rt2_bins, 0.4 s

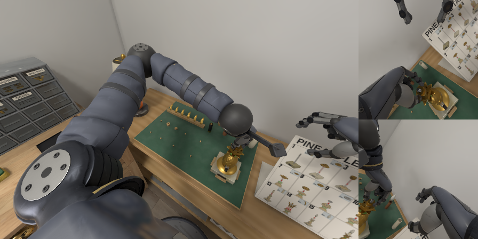R 504 -96 327, 36 36 -86, 61 61 50, 59, tips 15 10 125, 24 83 125, 7 84 125, -10 40 66, -22 39 59. L 458 45 207, 0 0 -100, -98 21 0, 6, tips 4 -33 124, 27 -62 126, 7 -44 70, -10 -42 62, -21 -41 56. Base. Camera 113 51 612, 55 44 -71, 63 -78 0

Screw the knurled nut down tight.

0 128 128 128 128 128 128 100 128 128 128 128 128 128 128 128 128 128 128 128 128 128 128 128 128 128 128 128 128 242 118 139 131 135 118 131 128 128 128 128 128 128 128 128 128 128 128 128
